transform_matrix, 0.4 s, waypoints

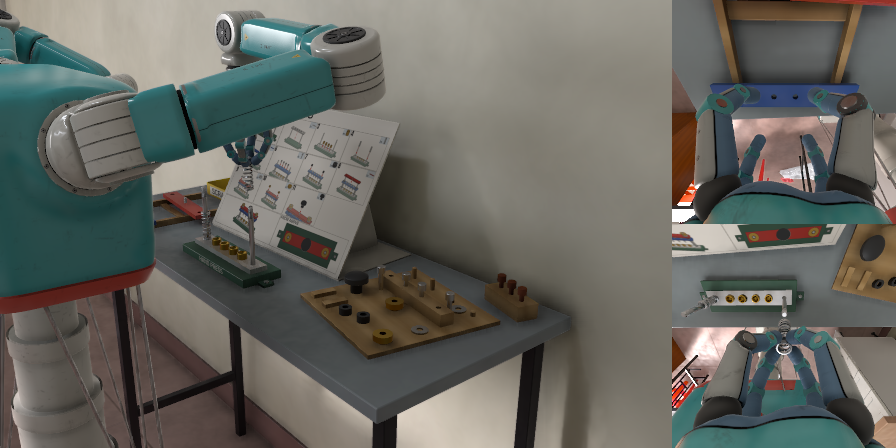R 349 -80 227, 0 1 -100, -72 -69 0, 13, tips 0 -12 123, 13 0 123, 0 14 123, -14 0 123. L 312 389 86, 0 0 -100, 66 -75 0, 70, tips 0 42 123, 42 0 123, 0 -42 123, -41 0 123. Base. Camera -266 -1102 506, 59 74 -32, 78 -62 -1
right matrix: 0.694 -0.720 0.000 0.349 -0.720 -0.694 0.006 -0.080 -0.004 -0.004 -1.000 0.227; gripper: 0.013; thumb: 0.000 -0.012 0.123; index: 0.013 0.000 0.123; middle: 0.000 0.014 0.123; ring: -0.014 0.000 0.123
left matrix: 0.749 0.663 -0.004 0.312 0.663 -0.749 -0.001 0.389 -0.004 -0.001 -1.000 0.086; gripper: 0.070; thumb: 0.000 0.042 0.123; index: 0.042 0.000 0.123; middle: 0.000 -0.042 0.123; ring: -0.041 0.000 0.123
base: 0.000 0.000 0.000

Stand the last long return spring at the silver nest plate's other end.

right matrix: 0.694 -0.720 0.000 0.352 -0.720 -0.694 0.005 -0.080 -0.004 -0.004 -1.000 0.140; gripper: 0.000; thumb: 0.000 -0.004 0.119; index: -0.001 0.002 0.116; middle: 0.000 0.000 0.116; ring: 0.000 0.002 0.116
left gripper: 0.071; middle: 0.000 -0.041 0.123; ring: -0.042 0.000 0.123
